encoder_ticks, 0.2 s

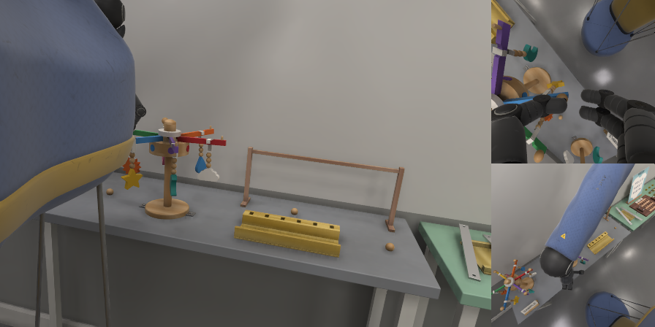R joints 108 8 -112 124 -65 4 65, 520 90 227, 2 -1 -100, -75 67 -2, 19, tips 0 -21 152, 15 21 160, -15 21 160. Torso joints 781. Base. Camera -210 -390 404, 94 20 -26, 23 -97 9
3281,2137,770,3458,1309,2090,2791,19,0,-21,152,15,21,160,-15,21,160,781,0,0,2048

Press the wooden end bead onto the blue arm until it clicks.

3268,2139,765,3453,1318,2086,2785,23,0,-25,162,15,22,160,-15,21,160,779,0,0,2048
